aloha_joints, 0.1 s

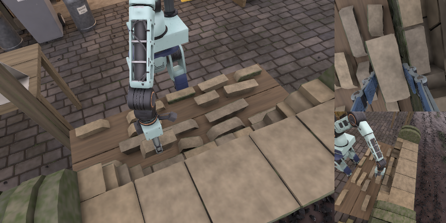R joints 11 47 -13 90 14 44 59, 548 -184 210, 0 0 -100, 100 2 0, 59. Torso joints 425. Base. Camera 918 -203 919, -57 13 -81, 36 93 -10
[0.185, 0.823, -0.225, 1.578, 0.242, 0.766, 1.037, 0.43, 0.425, 0.000, 0.000, 0.000]

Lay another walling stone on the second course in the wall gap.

[0.139, 0.803, -0.242, 1.482, 0.235, 0.876, 1.101, 0.32, 0.425, 0.000, 0.000, 0.000]
